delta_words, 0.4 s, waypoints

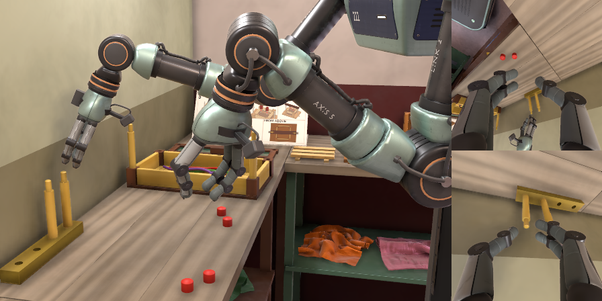R -315 296 1077, -42 91 -3, 5 0 -100, 28, tips 0 -23 146, 12 22 147, -12 22 147. L -39 260 765, -32 92 23, -80 -12 -59, 28, tips 0 23 145, 12 -22 147, -12 -22 146. Base. Camera 1278, 0 26 97, 100 0 0

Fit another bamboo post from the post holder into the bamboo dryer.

R up 1 near 4 tipaway 0 close 1t500500500i500500500m500500500 L down 1 near 4 tipaway 0 open 1t500500500i500500500m500500500 B500501500
